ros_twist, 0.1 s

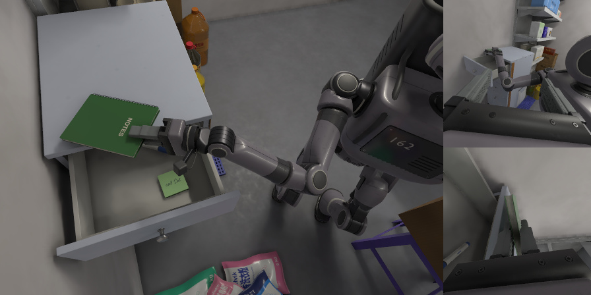R 478 -688 217, 30 -94 -14, 3 -14 99, 17. L 361 96 385, -16 -98 -7, -98 16 -6, 94. Camera 698 -406 767, -46 -13 -88, -43 90 9

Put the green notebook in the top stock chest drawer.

right_twist: {linear: {x: 0.025, y: 0.131, z: 0.009}, angular: {x: -0.01, y: -0.02, z: 0.65}}
right_gripper: {position: 0.000}
left_twist: {linear: {x: 0.000, y: 0.000, z: 0.000}, angular: {x: 0.00, y: 0.00, z: 0.00}}
left_gripper: {position: 0.094}
